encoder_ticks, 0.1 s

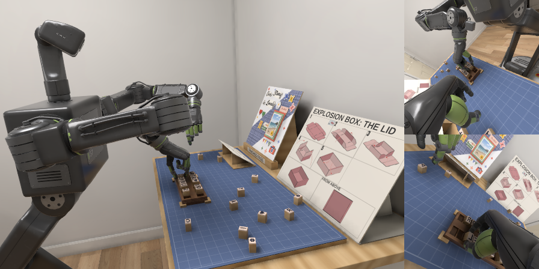R joints 99 -2 -104 115 -123 88 -66, 355 99 56, 0 -1 -100, 99 11 0, 9, tips 15 30 124, 16 64 125, 7 44 65, -10 42 58, -22 41 52. L joints 108 69 -107 95 133 -81 -79, 408 308 126, 0 0 -100, 18 98 -1, 22, tips 15 -21 124, 15 -73 126, 7 -44 74, -10 -41 66, -21 -39 59. Torso joints 373. Base. Camera 386 -859 456, 6 96 -26, 99 -8 -7
3170,2031,868,3359,653,3053,1301,9,15,30,124,16,64,125,7,44,65,-10,42,58,-22,41,52,3276,2839,827,3128,3556,1131,1147,22,15,-21,124,15,-73,126,7,-44,74,-10,-41,66,-21,-39,59,373,0,0,2048

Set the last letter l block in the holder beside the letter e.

3155,2034,871,3360,639,3061,1298,0,16,41,121,17,54,122,7,44,67,-10,42,59,-21,40,53,3278,2839,828,3128,3556,1129,1149,22,15,-21,125,15,-73,125,7,-44,74,-10,-41,65,-21,-40,59,371,0,0,2048
